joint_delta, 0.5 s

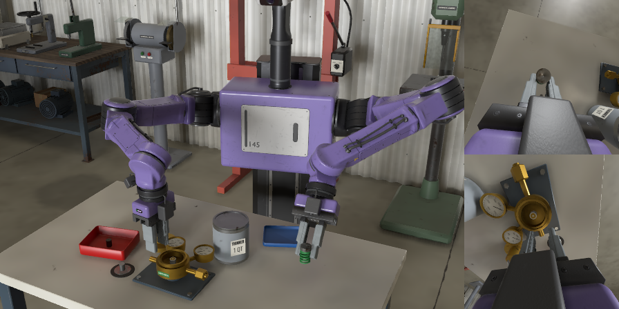R joints 102 37 80 80 -46 -108 6, 582 -192 907, 0 0 -100, 94 -34 0, 29. L joints 132 45 47 119 54 55 -121, 566 158 924, 64 -11 -76, -16 -99 0, 23. Torso joints 655. Base. Camera 1606 274 1607, -89 -24 -39, -26 97 -2

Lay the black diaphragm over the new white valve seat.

R458614504510447525387500 L501500500500500500500477 B500500500
